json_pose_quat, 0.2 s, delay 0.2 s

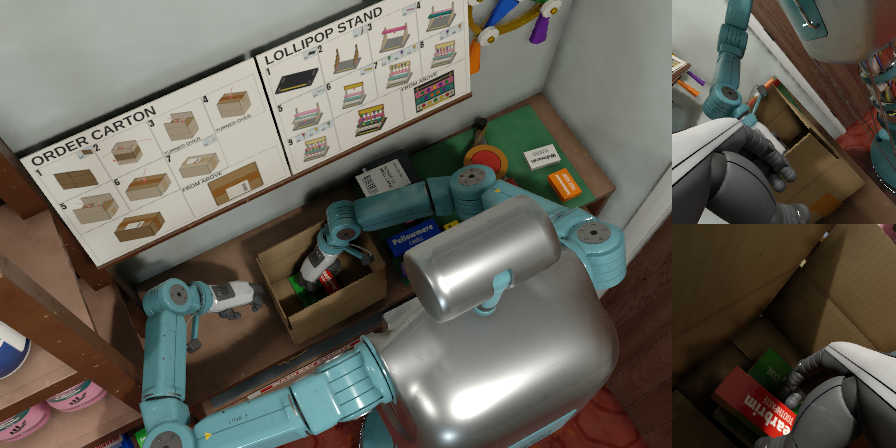R 381 139 48, 1 -18 -98, -4 98 -18, 41, tips 15 19 124, 21 75 126, 4 74 125. L 335 338 211, 0 -7 -100, -3 100 -7, 24, tips 15 -27 124, 21 -66 125, 4 -66 125. Base. Camera -220 329 1648, 40 -16 -90, -46 -89 -5
{"right": {"position": [0.381, 0.139, 0.048], "rotation": [0.003, -0.018, 0.996, -0.090], "gripper": 0.041, "thumb": [0.015, 0.019, 0.124], "index": [0.021, 0.075, 0.126], "middle": [0.004, 0.074, 0.125]}, "left": {"position": [0.335, 0.338, 0.211], "rotation": [0.001, 0.014, -0.999, 0.034], "gripper": 0.024, "thumb": [0.015, -0.027, 0.124], "index": [0.021, -0.066, 0.125], "middle": [0.004, -0.066, 0.125]}, "base": [0.000, 0.000, 0.000]}

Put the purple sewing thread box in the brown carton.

{"right": {"position": [0.378, 0.128, 0.100], "rotation": [-0.009, 0.059, 0.995, -0.081], "gripper": 0.046, "thumb": [0.015, 0.016, 0.124], "index": [0.021, 0.077, 0.125], "middle": [0.004, 0.077, 0.125]}, "left": {"middle": [0.004, -0.067, 0.125]}}
